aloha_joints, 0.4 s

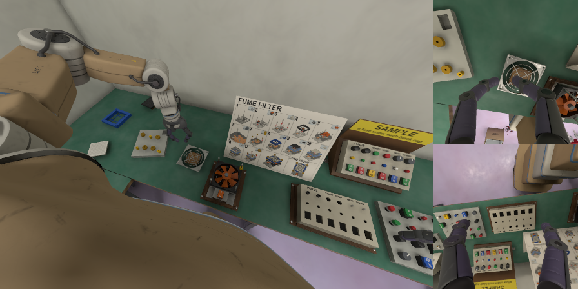R joints 148 59 -131 135 -79 26 69, 271 -364 312, 0 0 -100, 0 100 0, 126, tips 0 -74 146, 0 74 147. L joints 91 55 -112 105 -67 -6 -105, 355 365 113, 3 -2 -100, 43 -90 3, 22, tips 0 19 146, 0 -19 146. Torso joints 587. Base. Head 28 55. Camera 80 34 646, 50 27 -82, 47 -88 0
[1.590, 0.953, -1.955, 1.836, -1.173, -0.100, -1.830, 0.17, 0.000, 0.019, 0.146, 0.000, -0.019, 0.146, 2.581, 1.035, -2.278, 2.362, -1.380, 0.460, 1.198, 1.00, 0.000, -0.074, 0.146, 0.000, 0.074, 0.147, 0.587, 0.000, 0.000, 0.000, 0.490, 0.959]

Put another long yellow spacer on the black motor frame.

[1.591, 1.155, -2.034, 1.563, -1.106, 0.015, -1.943, 0.17, 0.000, 0.019, 0.146, 0.000, -0.019, 0.146, 2.578, 1.032, -2.278, 2.361, -1.379, 0.459, 1.198, 1.00, 0.000, -0.074, 0.146, 0.000, 0.074, 0.147, 0.587, 0.000, 0.000, 0.000, 0.490, 0.959]
